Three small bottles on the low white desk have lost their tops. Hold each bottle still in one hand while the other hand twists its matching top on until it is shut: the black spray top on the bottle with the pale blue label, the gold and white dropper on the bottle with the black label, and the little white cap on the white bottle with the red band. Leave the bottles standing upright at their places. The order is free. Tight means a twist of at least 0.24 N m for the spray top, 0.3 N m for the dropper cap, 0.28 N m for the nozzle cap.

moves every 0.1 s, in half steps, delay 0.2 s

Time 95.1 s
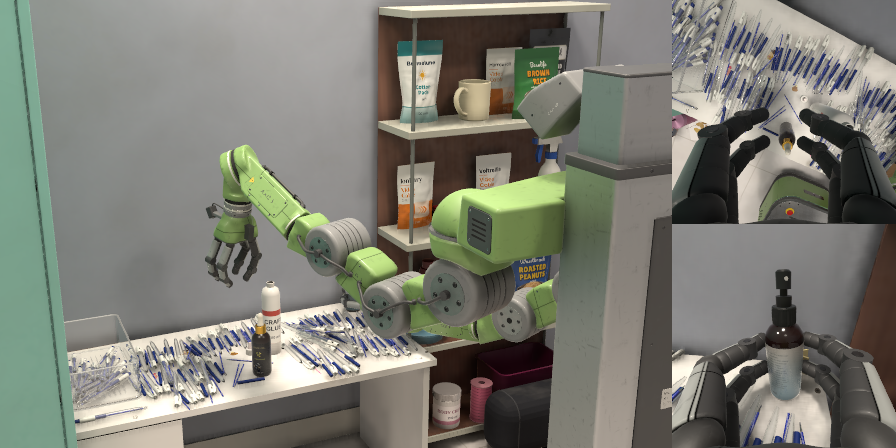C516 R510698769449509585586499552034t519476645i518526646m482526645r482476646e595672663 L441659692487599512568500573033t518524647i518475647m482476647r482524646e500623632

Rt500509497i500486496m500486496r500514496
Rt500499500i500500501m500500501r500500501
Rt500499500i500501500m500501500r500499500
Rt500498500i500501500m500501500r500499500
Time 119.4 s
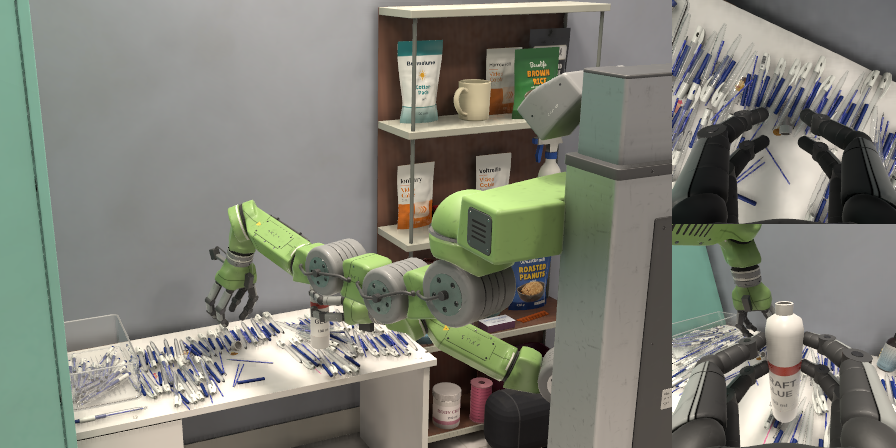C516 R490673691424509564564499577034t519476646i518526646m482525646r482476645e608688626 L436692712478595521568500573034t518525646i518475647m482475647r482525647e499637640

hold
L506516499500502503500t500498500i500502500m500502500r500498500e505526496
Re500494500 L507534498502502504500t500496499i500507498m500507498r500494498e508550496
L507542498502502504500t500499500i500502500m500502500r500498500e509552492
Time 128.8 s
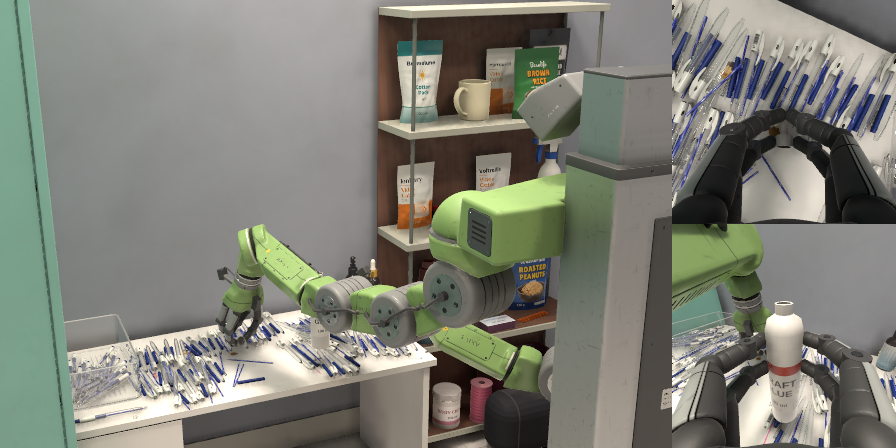C516 R490673691424509564565499576034t519476646i518526646m482525646r482476646e608688626 L439702710475594524569500573000t518508646i518495646m482484646r482518646e503654636

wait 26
Li500504499
hold
Li500504498
Li500504498
hold
hold
hold
hold
hold
hold
hold
hold
hold
hold
hold
hold
Rt499532486
hold
hold
hold
hold
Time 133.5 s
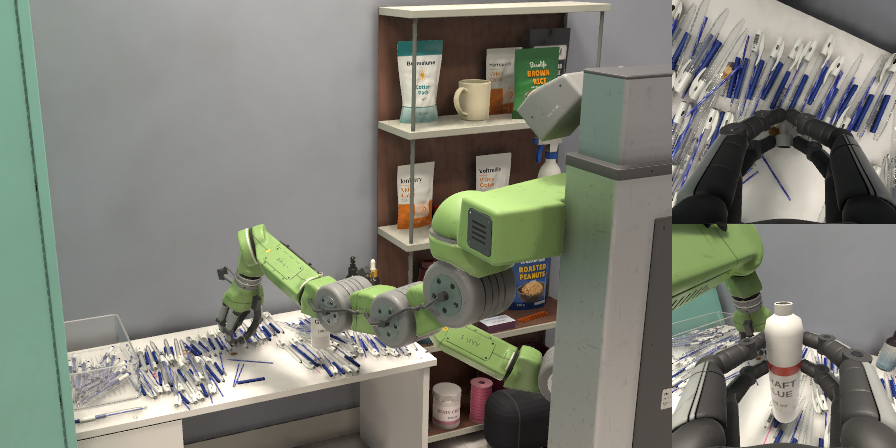C516 R490673691424509564565499576034t518476646i518526646m482525646r482476646e608688626 L439702710475594524569500573000t518508646i518495646m482484646r482518646e503654636

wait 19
L522498471500508500500
L542498442500516500500
L554502426500520500500
L552500429500518500500
L551504431498516499500
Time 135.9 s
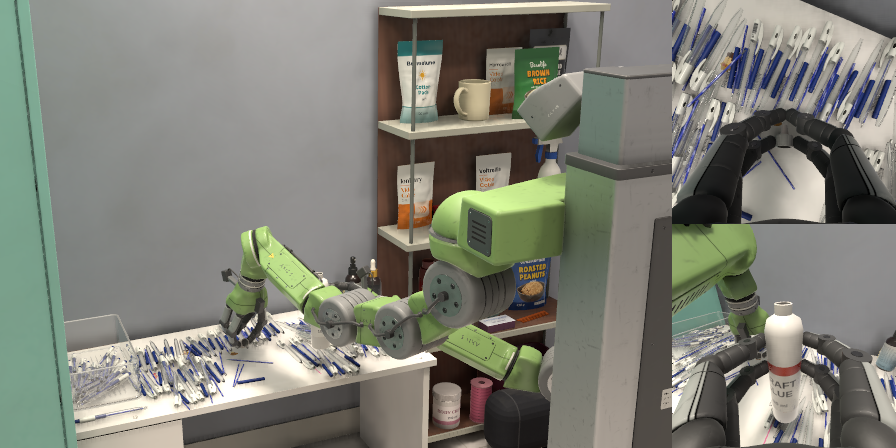C516 R490673691424509564565499576034t518476646i518526646m482525646r482476646e608688626 L443702705476594525572500569000t518508646i518495646m482484646r482518646e506662632

L550506432498516499500
L543508440498516499500
L535510451498514499500
L522512469498510499500
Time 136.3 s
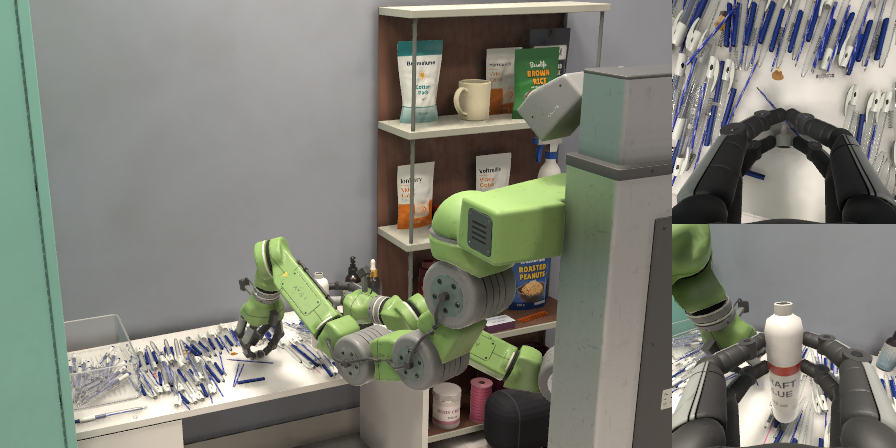C516 R490673691424509564565499576034t518476646i518526646m482525646r482476646e608688626 L453702691479594528580500560000t518508646i518495646m482484646r482518646e513675620

Rt501533486i499452472m499452470r499545474 L511514483i500503499
Ri499452472m499452470r499545474 L505512494494500495500
Ri499452471m499452469r499545473 L501508498488500493500
Ri499452471m499452469r499545473 L499502504478500486500
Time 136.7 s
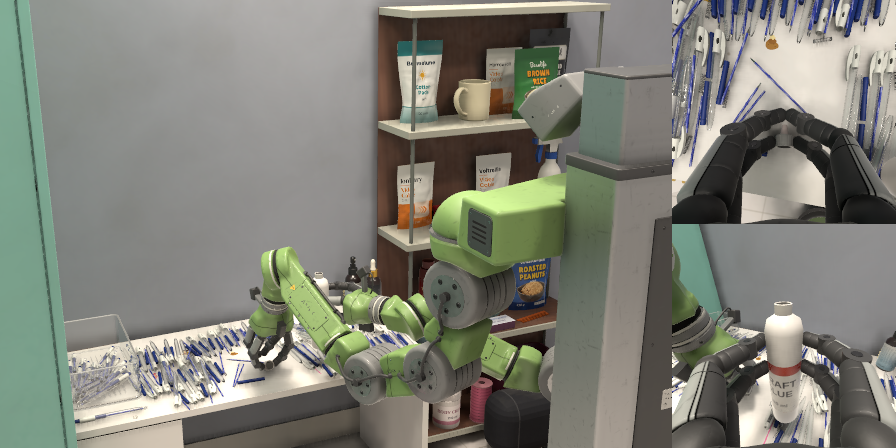C516 R490673691424509564565499576034t518476646i518526646m482525646r482476646e608688626 L458705684481594530584500554000t518508646i518495646m482484646r482518646e517680614

Rt500533485i499452472m499453470r499545474 L498502506471500482500
Ri499452472m499453470r499545474 L496502505466500479500
Ri499452472m499453470r499545474 L496504505466500479500
Ri499452472m499453470r499545474 L498504506466500479500
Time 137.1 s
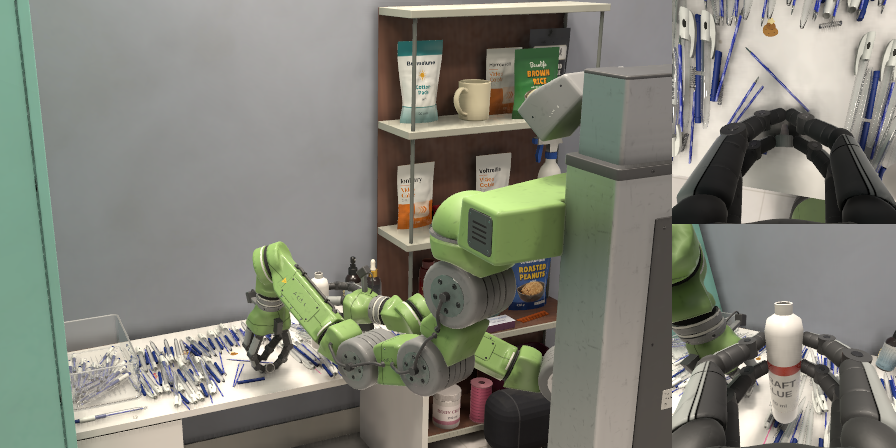C516 R490673691424509564565499576034t519476646i518526646m482525646r482476646e608688626 L458707684490598516584500554000t518508646i518495646m482484646r482518646e513673620

Ri499452472m499453470r499545474 L499504504467500480500
Ri499452472m499453470r499545474 L502500501480500487500i500504498
Ri499452472m499453470r499545474
Ri499452472m499453470r499545474 L501488498503500502500
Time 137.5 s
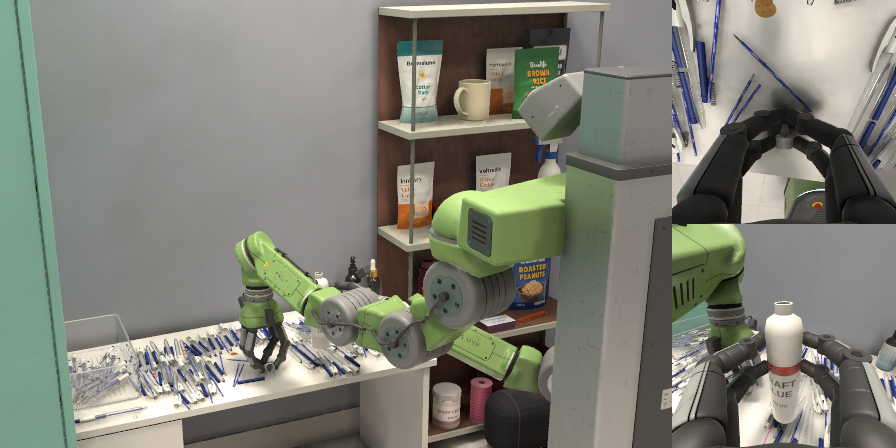C516 R490673691424509564565499576034t519476646i518526646m482525646r482476646e608688626 L458708684505599491584500554000t518508646i518495646m482484646r482518646e504656632

Ri499452472m499453470r499545474 L501478498508500506500
Ri499452472m499453470r499545474 L503472500517506511500
Ri499452472m499453470r499545474 L503474500525510514500
Ri499452472m499453470r499545474 L503482500517508511500
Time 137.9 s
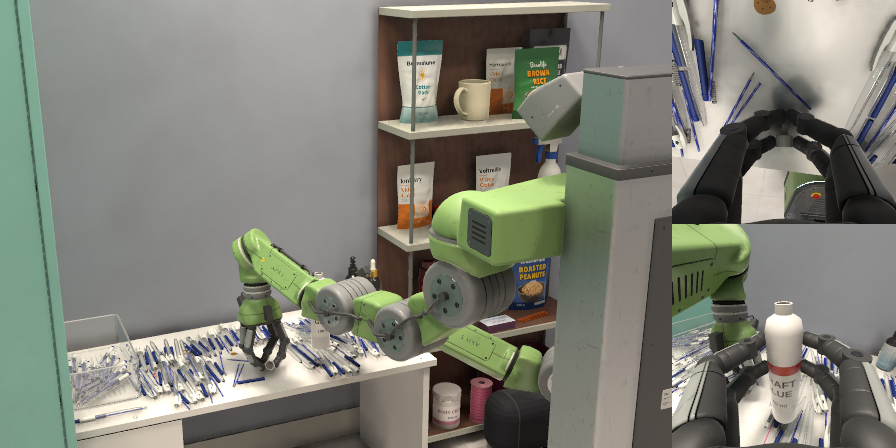C516 R490673691424509564565499576034t519476646i518526646m482525646r482476646e608688626 L458706685506599491584500554000t518508646i518495646m482484646r482518646e504654632

Ri499452472m499453470r499545474
Ri499452472m499453470r499545474
Ri499452472m499453470r499545474 L502498501500500500500
Ri499452472m499453470r499545474
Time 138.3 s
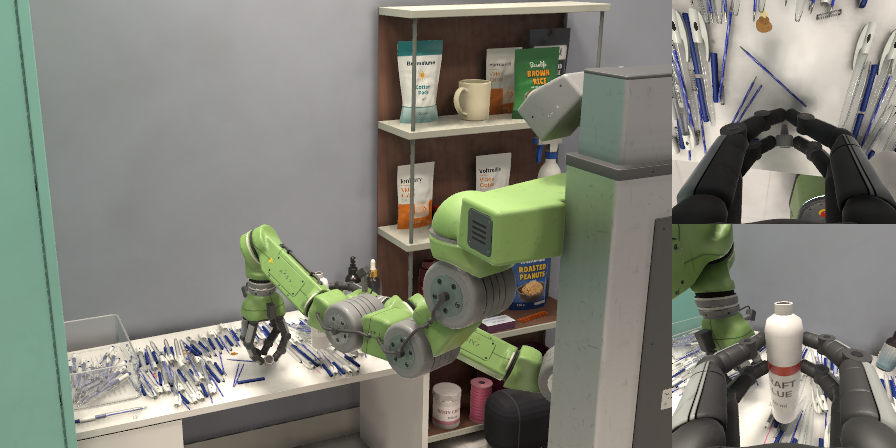C516 R490673691424509564565499576034t519476646i518526646m482525646r482476646e608688626 L458703685499600502587500550000t518508646i518495646m482484646r482518646e508660628

Ri499452472m499453470r499545474
Ri499452472m499453470r499545474
Ri499452472m499453470r499545474
Ri499452472m499453470r499545474 L501498498
Ri499452472m499453470r499545474
Ri499452472m499453471r499545474
Ri499452472m499453471r499545474
Ri499452472m499453471r499545474
Ri499452472m499453471r499545474
Ri499452472m499453471r499545474
Ri499452472m499453471r499545474
Ri499452472m499453471r499545474
Ri499452472m499453471r499545474
Ri499452472m499453471r499545474
Ri499452472m499453471r499545474
Ri499452472m499453471r499545474
Ri499452472m499453471r499545474 Li500503499
Ri499452472m499453471r499545474
Ri499452472m499453471r499545474
Ri499452472m499453471r499545474 Li500503498
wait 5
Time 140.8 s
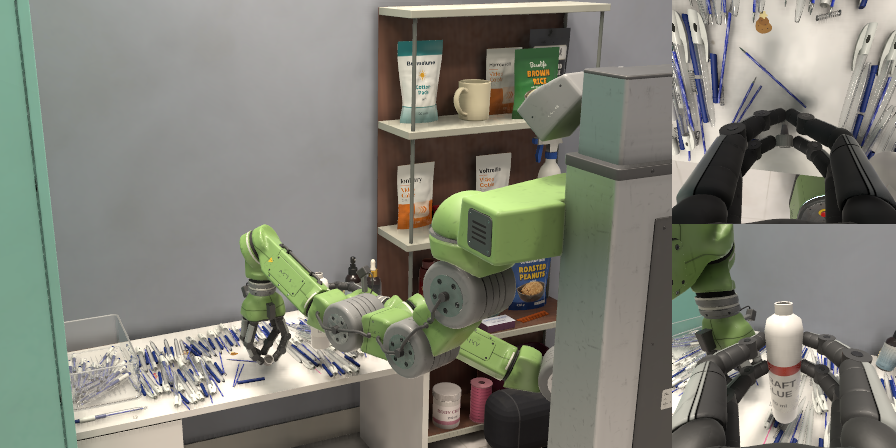C516 R490673691424509564565499576034t519476646i518526646m482525646r482476646e608688626 L458703685499600502587500550000t518508646i518495646m482484646r482518646e507660628

hold
hold
Li500504499
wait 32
Re499498502 L504498495515506507500e510540480
L503498492530510513500
L506500489538512516500
L505496491537512518500
L506502489535512517500
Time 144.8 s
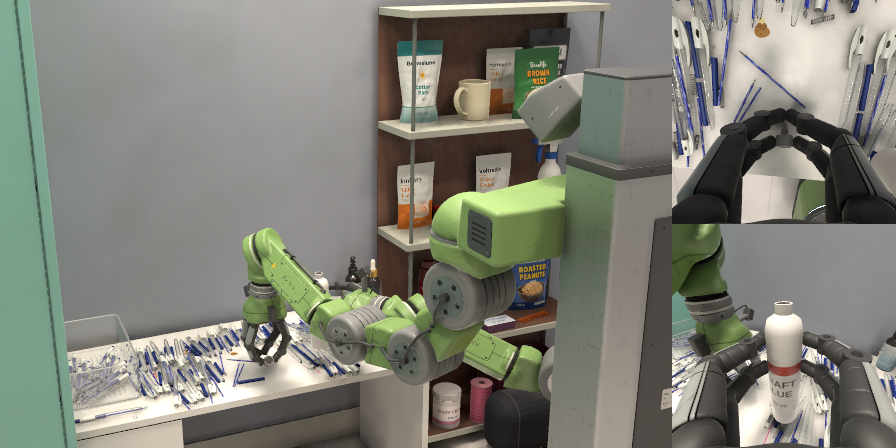C516 R490673691424509564565499576034t519476646i518526646m482525646r482476646e608687626 L458703685495599511588499547000t518508646i518495646m482484646r482518646e510667624

L505504491536512515500
L505506491538512516500
L506506492538512516500
L506508492535510514500
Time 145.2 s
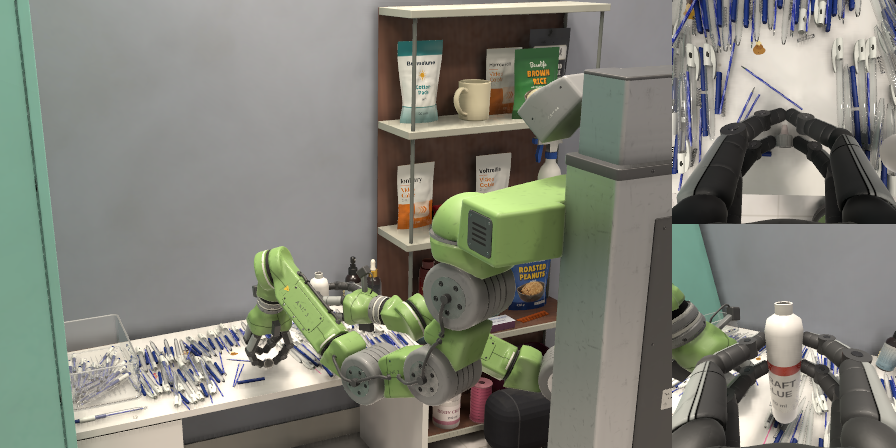C516 R490673691424509564565499576034t519476646i518526646m482525646r482476646e608687626 L458703684485592537592499539000t518508646i518495646m482484646r482518646e516681612

L503508492531508512500
L502506494520506507500
L502504497
hold
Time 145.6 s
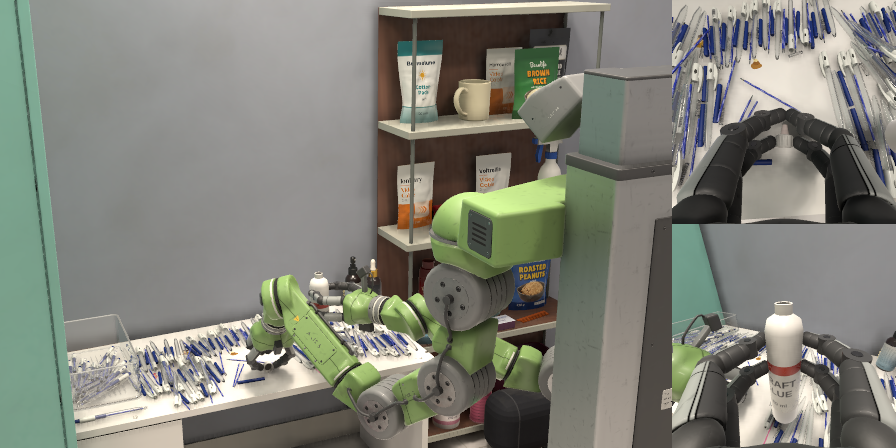C516 R490673691424509564565499576034t519476646i518526646m482525646r482476646e608687626 L459704683480578560595500532000t518508646i518495646m482484646r482518646e523691601

L502502501
hold
hold
hold
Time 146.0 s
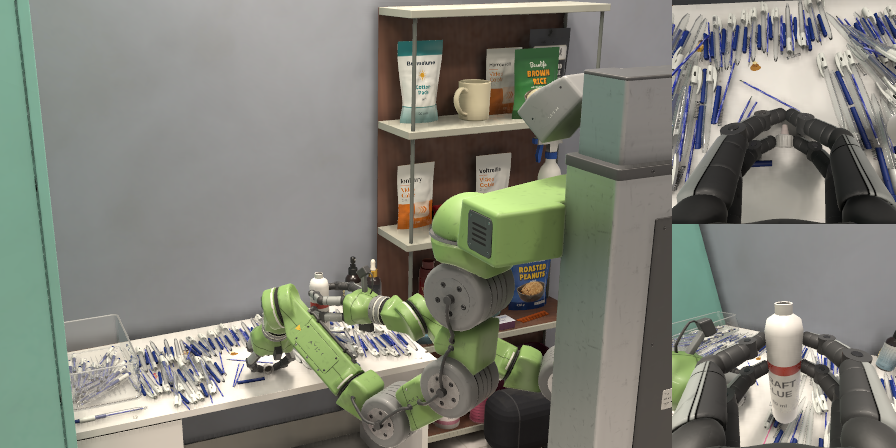C516 R490673691424509564565499576034t519476646i518526646m482525646r482476646e608687626 L459705683480576562595500530000t518508646i518495646m482484646r482518646e524693599

hold
hold
L501496498502500501500
hold
L501498498
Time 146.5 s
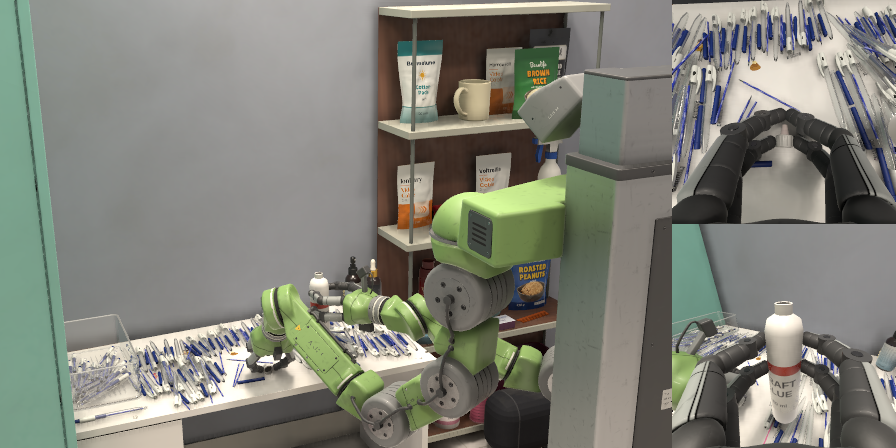C516 R490673691424509564565499576034t519476646i518526646m482525646r482476646e608687626 L459705683480576562595500530000t518508646i518495646m482484646r482518646e524693599

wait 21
Rt500534484i499452472m499453472r499545474
hold
hold
hold
hold
hold
hold
hold
hold
hold
hold
hold
hold
hold
hold
Lt500502500i500498499m500502499r500497499
Lt500511500i500488500m500497500r500502499
Lt500515500i500481500m500494500r500505500
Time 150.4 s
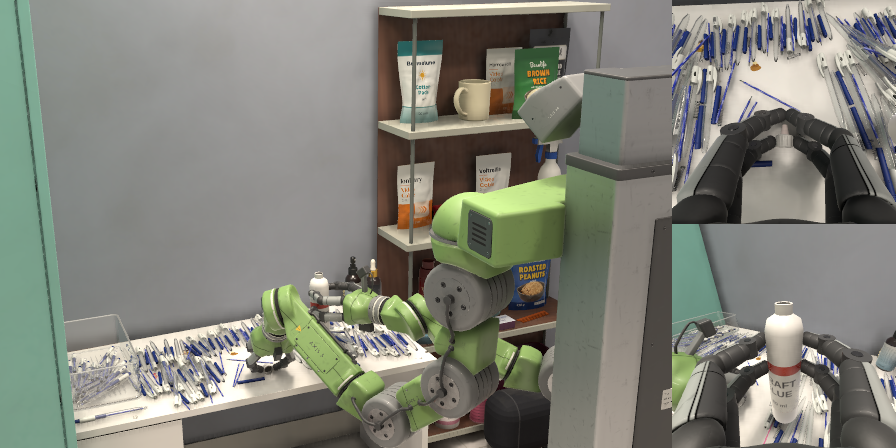C516 R490673691424509564565499576034t519476646i518526646m482525646r482476646e608687626 L459705683480575563595500530000t518508646i518495646m482484646r482518646e525693599

Li500483501m500494500
Li500490501
L502498501498500499500
L500498503484500495500i500499500
